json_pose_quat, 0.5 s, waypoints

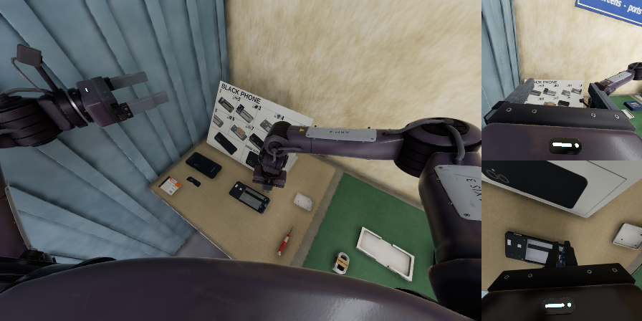R 444 -65 894, 0 0 -100, -12 -99 0, 10. L 460 235 1304, 69 -72 -7, -71 -70 7, 110. Base. Head 5 54. Camera 128 8 1513, 58 5 -81, 9 -100 0
{"right": {"position": [0.444, -0.065, 0.894], "rotation": [0.001, -0.998, 0.062, -0.001], "gripper": 0.010}, "left": {"position": [0.460, 0.235, 1.304], "rotation": [0.288, 0.683, -0.262, 0.618], "gripper": 0.110}, "base": [0.000, 0.000, 0.000], "head": [0.089, 0.942]}

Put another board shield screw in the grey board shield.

{"right": {"position": [0.415, -0.237, 0.892], "rotation": [0.000, -0.971, 0.238, 0.000], "gripper": 0.007}, "left": {"position": [0.460, 0.236, 1.303]}, "head": [0.091, 0.943]}
